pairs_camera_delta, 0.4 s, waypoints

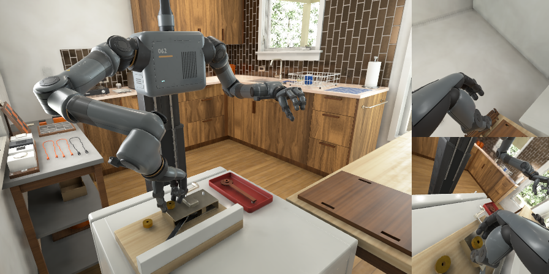R -99 181 692, 5 95 32, 49 -30 82, 36, tips 17 21 124, 26 73 125, 6 73 125, -13 40 66. L 320 -90 895, 18 85 -49, -10 51 85, 48, tips 17 -15 124, 26 -79 125, 6 -79 125, -13 -40 66. Camera 482, -4 -94 -33

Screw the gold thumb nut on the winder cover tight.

R: position x=+2 y=+4 z=+2 rotation rx=-2.8 ry=-48.5 rz=-16.6 grip=+1 thumb thumb_x=+0 thumb_y=+0 thumb_z=+0 index index_x=+0 index_y=+0 index_z=+0 middle middle_x=+0 middle_y=+0 middle_z=+0 ring ring_x=+0 ring_y=+0 ring_z=-1 | L: position x=+0 y=+0 z=+0 rotation rx=+0.0 ry=+0.0 rz=+0.0 thumb thumb_x=+0 thumb_y=+0 thumb_z=+0 index index_x=+0 index_y=+0 index_z=+0 middle middle_x=+0 middle_y=+0 middle_z=+0 ring ring_x=+0 ring_y=+0 ring_z=+0
